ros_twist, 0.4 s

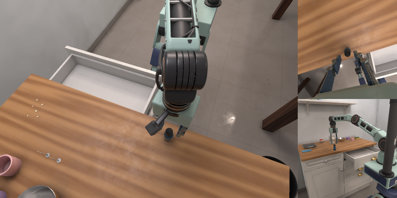R 687 154 1009, 0 -1 -100, -6 -100 1, 50. Camera 876 181 1514, -45 -22 -87, -38 92 -4

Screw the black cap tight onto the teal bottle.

twist: {linear: {x: 0.002, y: -0.003, z: -0.018}, angular: {x: 0.00, y: 0.00, z: 0.00}}
gripper: {position: 0.013}
